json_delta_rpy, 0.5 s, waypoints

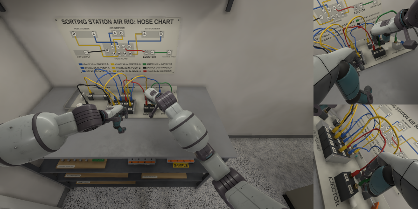R 728 25 96, 50 -8 -87, 71 62 35, 0, tips 21 47 153, 35 70 156, 8 56 151. L 526 171 113, 5 -27 -96, -100 -1 -5, 35, tips 23 -20 140, 23 -96 141, 9 -55 93. Base. Head 0 45. Camera 117 0 665, 71 0 -71, 0 -100 0

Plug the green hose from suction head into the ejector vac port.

{"right": {"position": {"x": 2.0, "y": 0.0, "z": 0.0}, "rotation": {"roll": 0.0, "pitch": -0.1, "yaw": 0.0}, "thumb": {"thumb_x": 3.4, "thumb_y": 22.3, "thumb_z": -8.3}, "index": {"index_x": -4.6, "index_y": -17.0, "index_z": -6.1}, "middle": {"middle_x": -0.1, "middle_y": -2.4, "middle_z": -2.0}}, "left": {"position": {"x": -0.3, "y": 0.1, "z": -0.8}, "thumb": {"thumb_x": -0.2, "thumb_y": 0.0, "thumb_z": -0.3}, "index": {"index_x": -0.2, "index_y": 0.2, "index_z": -0.1}, "middle": {"middle_x": 0.0, "middle_y": 0.0, "middle_z": 0.1}}, "base": {"forward": 0.0, "left": -0.1, "turn_left": 0.0}, "head": {"pan": 0.5, "tilt": -0.1}}
